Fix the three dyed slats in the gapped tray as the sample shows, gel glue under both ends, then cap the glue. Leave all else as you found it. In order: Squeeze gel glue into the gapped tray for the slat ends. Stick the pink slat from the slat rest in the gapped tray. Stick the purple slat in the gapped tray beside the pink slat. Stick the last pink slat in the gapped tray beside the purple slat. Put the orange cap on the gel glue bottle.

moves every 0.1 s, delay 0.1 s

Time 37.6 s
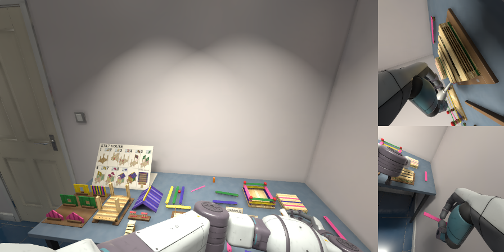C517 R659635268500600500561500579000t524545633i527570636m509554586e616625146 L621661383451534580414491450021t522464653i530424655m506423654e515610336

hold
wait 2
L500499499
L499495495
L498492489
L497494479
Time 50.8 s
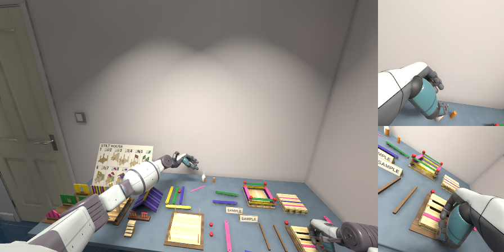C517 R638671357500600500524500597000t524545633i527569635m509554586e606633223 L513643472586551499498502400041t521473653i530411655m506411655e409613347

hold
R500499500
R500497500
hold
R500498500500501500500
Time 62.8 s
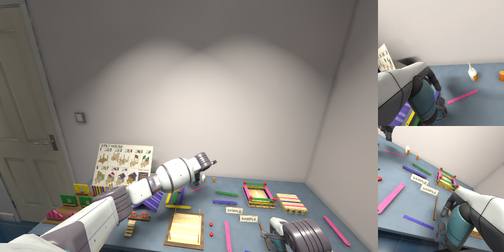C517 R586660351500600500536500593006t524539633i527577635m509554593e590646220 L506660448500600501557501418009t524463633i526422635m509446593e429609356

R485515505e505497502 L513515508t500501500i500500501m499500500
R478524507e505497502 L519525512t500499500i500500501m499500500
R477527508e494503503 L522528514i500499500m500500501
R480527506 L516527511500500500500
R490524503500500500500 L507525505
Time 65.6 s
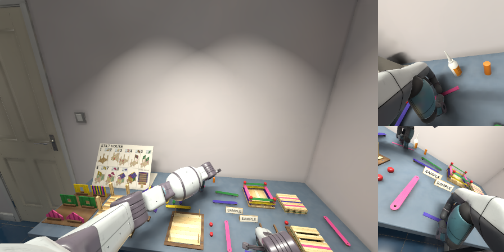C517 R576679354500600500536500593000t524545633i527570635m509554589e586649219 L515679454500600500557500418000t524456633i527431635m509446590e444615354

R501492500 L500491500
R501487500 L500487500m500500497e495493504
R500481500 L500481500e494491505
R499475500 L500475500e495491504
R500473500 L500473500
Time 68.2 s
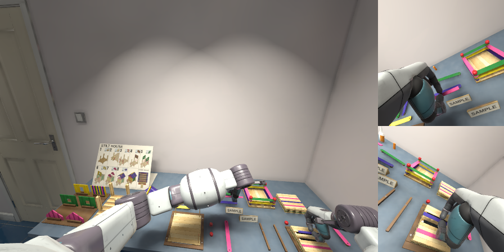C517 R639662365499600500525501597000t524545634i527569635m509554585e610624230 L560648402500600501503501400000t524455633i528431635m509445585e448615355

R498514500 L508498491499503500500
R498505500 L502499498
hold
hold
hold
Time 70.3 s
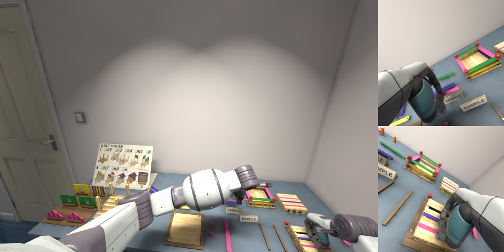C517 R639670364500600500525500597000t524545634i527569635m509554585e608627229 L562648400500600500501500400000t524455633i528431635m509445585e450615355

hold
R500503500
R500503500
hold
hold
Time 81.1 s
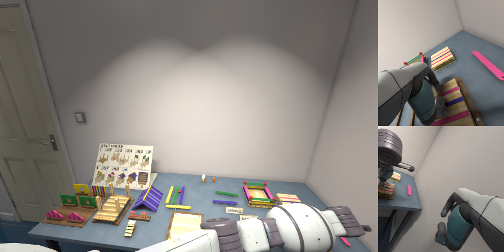C517 R670635278523594525564466569006t524539633i526578635m508554593e612626140 L638671371500600500500500400005t524461633i528426634m509445585e523613326

L500497500t500498501i499499502m500500508
L500497500t500494500i499503501
L500498500i500505500m500500506
R500500500 Lt500495500i500506500
Lt500497500i500505500
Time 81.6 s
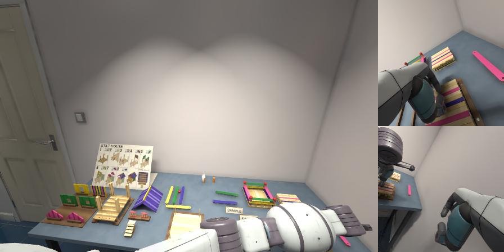C517 R670635278523594525564466569006t524539633i526578635m508554593e612626140 L638670371500600500500500400000t524456633i527429636m509446593e523613326

Lt500497500i500505500
Lt500497500i500505500
Lt500496500i500503500
Lt500496500
L500502500t500500499i500502499
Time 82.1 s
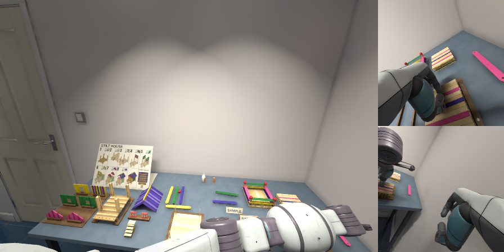C517 R670635278523594525564466569006t524539633i526578635m508554593e612626140 L638670371500600500500500400000t524452634i528434636m509446593e523613326

L500505500t501499498i501503498m500500498
L500506500m500500496
L500505500
L500505500t500498500m500500496
L500503500i500501500m500500497e499498502
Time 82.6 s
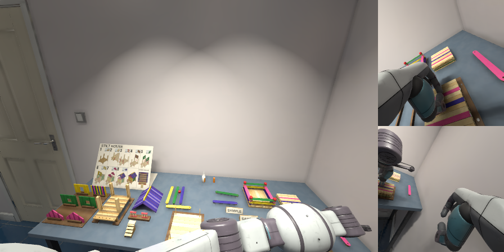C517 R670635278523594525564466569006t524539633i526578635m508554593e612627140 L638671371500600500500500400000t524452633i528436634m509446588e523613326

L498494499t500501500i499498501m500500499e497497506
L493483500t500505500i499492501m500500504
L481473500t500508501i498488500m500500503
L470470500t500507500m500500503
L469476500m500500503
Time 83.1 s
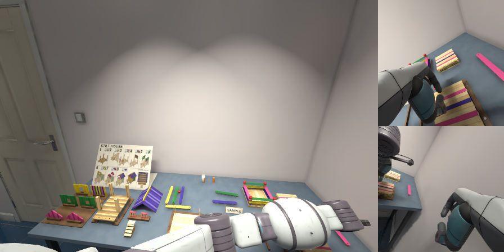C517 R670635278523594525564466569006t524539633i526578635m508554593e612626140 L631661371500600500500500400003t524459633i527425635m509446590e515614332

L476482500t500502500
L487492500
L497498500
hold
hold
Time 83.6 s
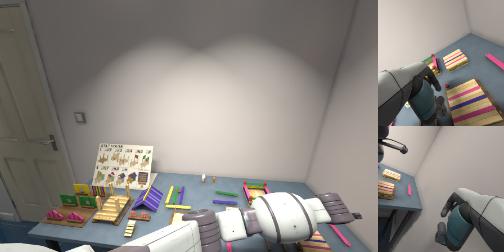C517 R670635278523594525564466569006t524539633i526578635m508554593e612626140 L624657371500600500500500400006t524461633i526423635m509446593e509616336

L489500509500503500500t500501500i500499500
L477500518500507500500t500505500i499495500e471501518
L464500529500511500500e455502525
L457500535501513500500e445502526
L453501538500515499500i500499500e439500525
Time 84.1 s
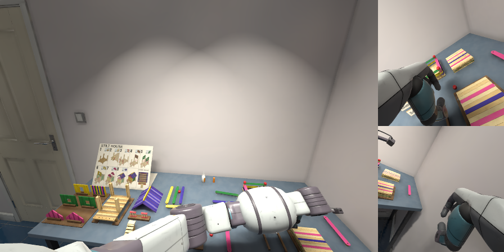C517 R670635278523594525564466569006t524539633i526578635m508554593e612626139 L614656380500600501488501401013t524465633i526418635m509446593e498616342

L453500539500515499500e438497523
L454499541501515499500e441494521
L455501542500515500500e445492517
L457499546500514499500e450489515
L460498548500513499500e456486512
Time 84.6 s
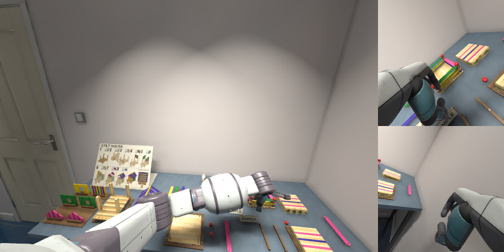C517 R670635278523594526563465569006t524539633i526578635m508554593e612626139 L587656405501600502459502409014t524466633i526418635m509446593e462613355

L461502549500512499500e462487510
L465500551501512499500e469485509
L467500553501511499500
L469499555500510499500
L469500555500510500500
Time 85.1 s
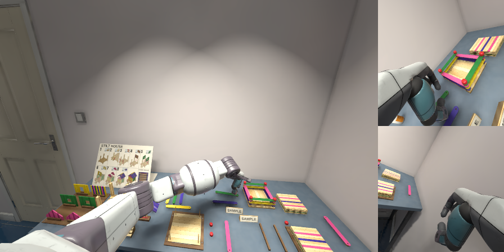C517 R670635278523594525564466569006t524539633i526578635m508554593e612626140 L569657433502600502440503420014t524466633i526418635m509446593e448605360

L470500554501510499500
L470500554501510499500
L470500554501510499500
L473500551501510500500
L475501546501509500500
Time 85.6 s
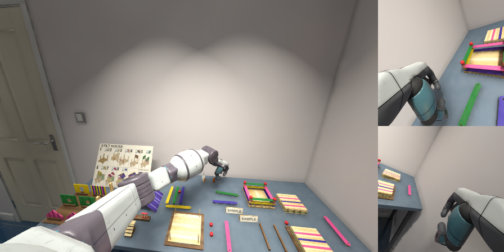C517 R670635278523594525564466569006t524539633i526578635m508554593e612626140 L553656462503600502426504433014t524466633i526418635m509446593e452598363

L482501534501507500500
L487500524502504500500
L494499512
L497500504501501501500
hold
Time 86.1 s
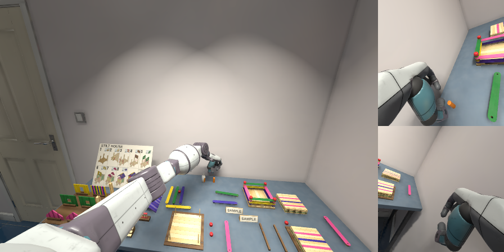C517 R670635278523594525564466569006t524539633i526578635m508554593e612627140 L547657473504600503421505439014t524466633i526418635m509446593e460594365

L501500499500500500500
L501502499
L499511499
L499521499e502505498
L499525498e504506498
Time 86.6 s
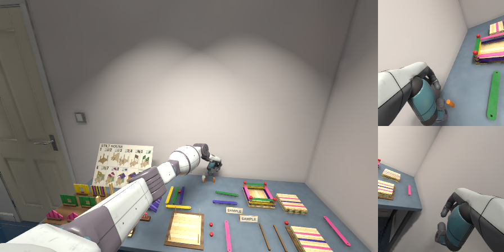C517 R670635278523594525564466569006t524539633i526578635m508554593e612626140 L547661473504600503421505439014t524466633i526418635m509446593e460595364

L499523499
L500519499
L499518499
L500515500
L500513500
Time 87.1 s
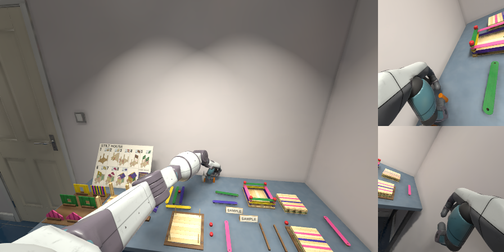C517 R670635278523594525564466569006t524539633i526578635m508554593e612626140 L547671472504600503421505439014t524466633i526418635m509446593e463598363

L500508500
hold
L500500500
Lt500498500i500502500
Lt500495500i500505500
hold
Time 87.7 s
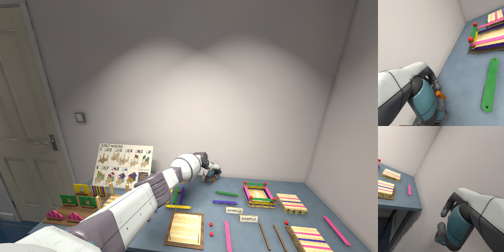C517 R670635278523594525564466569006t524539633i526578635m508554593e612626140 L547674472504600503421505439012t524465633i526419635m509446593e465599362

Li501505500
Li501505500
Lt500499500i501505500
Lt500498500i500505500
Lt500496500i500505500
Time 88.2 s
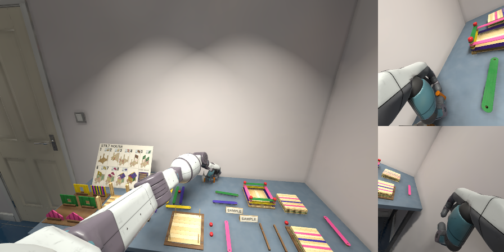C517 R670635278523594525564466569006t524539633i526578635m508554593e612626140 L547674472504600503421505439004t524460633i527427635m509446593e465599362

Lt500500499i500501500
Lt500498498i500502498m500500498
Li501502498m500501496
Lt501496499i501504498
Lm500500496
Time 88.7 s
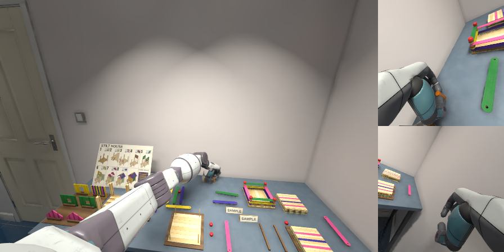C517 R670635278523594525564466569006t524539633i526578635m508554593e612626140 L547674472504600503421505439002t524460633i527429635m509446591e465599362

Lm500500496
Lm500500496
L500498500m500500496
L500486500
L500473500m500499497
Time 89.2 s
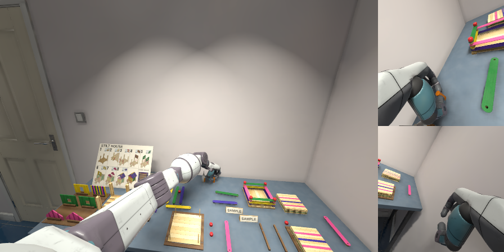C517 R670635278523594525564466569006t524539633i526578635m508554593e612626139 L547673472504600503421505439001t524459633i527429635m509446584e464598362

L498461498
L495458493
L487462484e455494504
L480471475e445497500
L472479474e445497497
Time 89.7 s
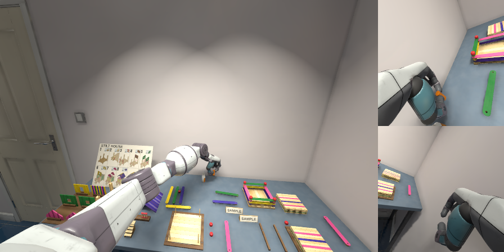C517 R670635278523594525564466569006t524539633i526578635m508554593e612626139 L544655469503600504421505439002t524459633i527429635m509445582e450595365

L468482483
L471485506
L478489526
L486492530
L491495523
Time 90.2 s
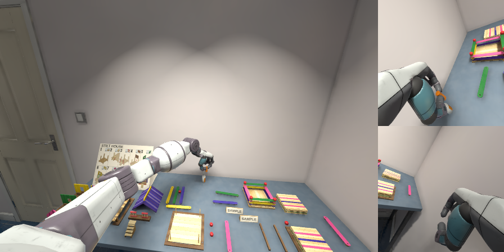C517 R670635278523594525564466569006t524539633i526578635m508554593e612627140 L530645469504600503421505439002t524459633i527429635m509445582e436592365

L494497513
hold
hold
L500500500
L501502500
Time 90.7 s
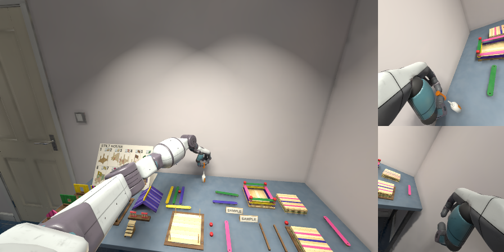C517 R670635278523594525564466569006t524539633i526578635m508554593e612627140 L528644473504600503421505439002t524459633i527429635m509445582e439591366

L501508500501500500500
L500515499502500500500
L499519499
L499519500
L500519500
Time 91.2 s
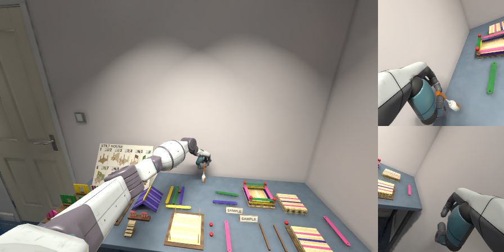C517 R670635278523594525564466569006t524539633i526578635m508554593e612626140 L528650473504600505421506439002t524459633i527429635m509445582e439594365

L500518500
L500513500
L501509500
L500505500
L500502500
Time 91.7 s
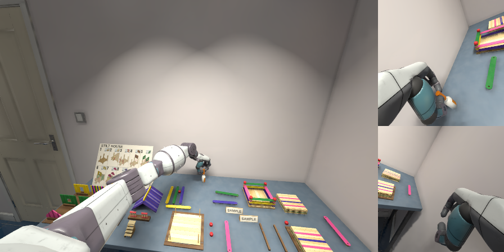C517 R670635278523594525564466569006t524539633i526578635m508554593e612627140 L528657473504600505421506439002t524459633i527429635m509445582e440596364

hold
hold
Lt500497499i500502499m500500499
Lt500499500i500501500
Lt500501500i500499500m500500501
Lm500500501
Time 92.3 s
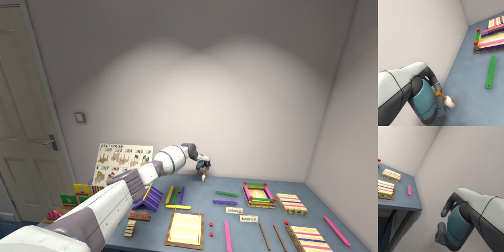C517 R670635278523594525564466569006t524539633i526578635m508554593e612627140 L528658473504600505421506439002t524459633i527429635m509445581e440596364

Lt500501500
Lt500501500i500499500
Lt500503500i499497500
Lt500504500i499496500
Lt500502500i499496500m500500503
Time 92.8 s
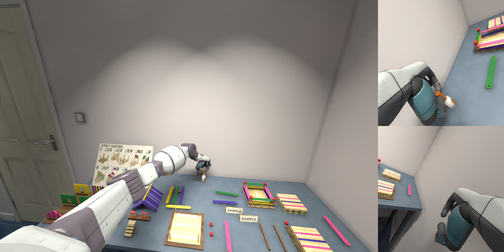C517 R670635278523594525564466569006t524539633i526578635m508554593e612627140 L528658473504600505421506439006t524462633i527426635m509445582e440596364

Lt500499500i500497500m500501506
L500499500t500498500m500500507
L500494500499500501500t500498500m500500507
L499488500497500502500
L500485500497500502500m500500503
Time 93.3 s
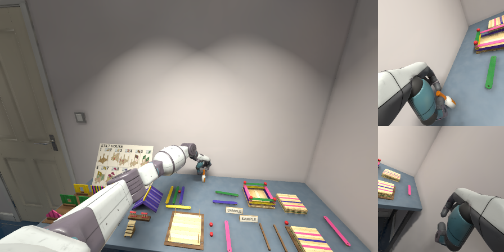C517 R670635278523594525564466569006t524539633i526578635m508554593e612627140 L528657473503600504421505439008t524462633i527422635m509446590e440596364

L500488499497500502500
L500494499
hold
hold
Lt500499500i500502500
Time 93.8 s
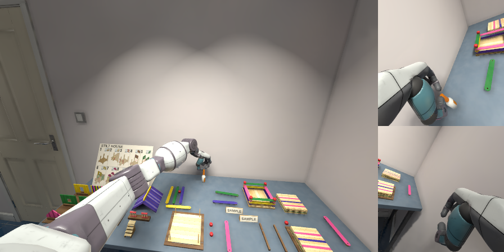C517 R670635278523594525564466569006t524539633i526578635m508554593e612627140 L527652473500600500421501439007t524462633i527422635m509446592e442593365

Lt500495500i500505500
hold
Lt500496500i501505500
Lt500497500i501505500
Lt500497500i501505500
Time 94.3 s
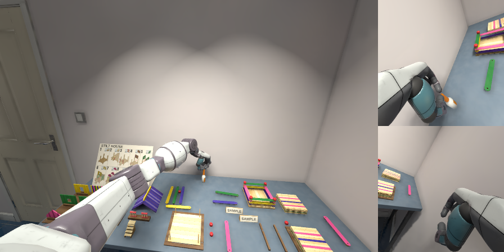C517 R670635278523594525564466569006t524539633i526578635m508554593e612627140 L527652473500600500421501439000t524456633i527429636m509446592e442593365

Lt500497500i500505500
Lt500496500i500504500
Lt500496500i500503500
L500504500t500496500
L500507500t500500499
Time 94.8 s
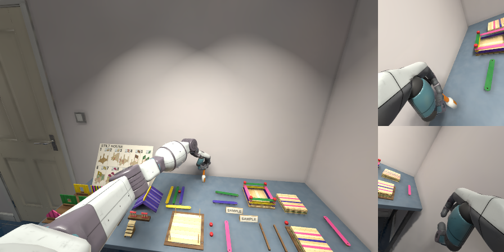C517 R670635278523594525564466569006t524539633i526578635m508554593e612627140 L527652473500600500421501439000t524452634i528434636m509446592e442593365

L500508500t500498498i500503498m500500498
L499508501i501503498m500500497e500499501
L499511501t501495498i501505498m500500496
L499513500t501495498m500500496
L499515500m500500496
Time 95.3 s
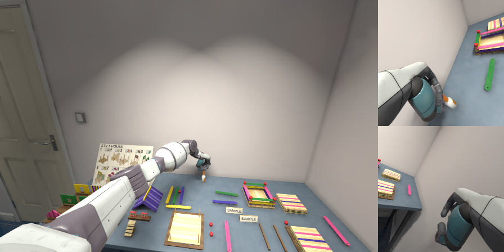C517 R670635278523594525564466569006t524539633i526578635m508554593e612627140 L528654474501600501421501439000t524451632i528436633m509446588e443593366

L499517500m500500496
Lm500500496
Lm500500496
L498510500m500500496
L498504500m500500496
